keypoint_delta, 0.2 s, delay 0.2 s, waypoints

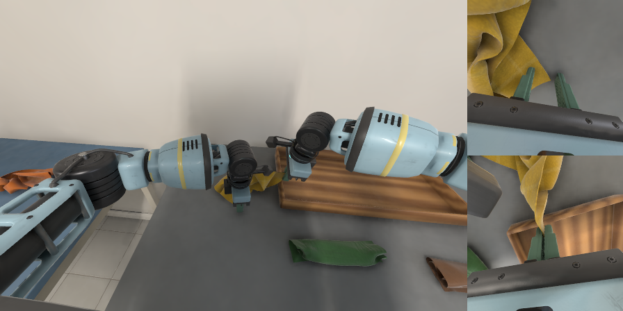R 170 427 383, -8 97 22, 12 -21 97, 2. L 18 500 333, 1 100 6, 9 5 -99, 36. Base. Head 7 41. Camera 514, 0 66 75, 100 0 0

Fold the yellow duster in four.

R500500500500500496501498505 L500503499500501507500501497 B500500500
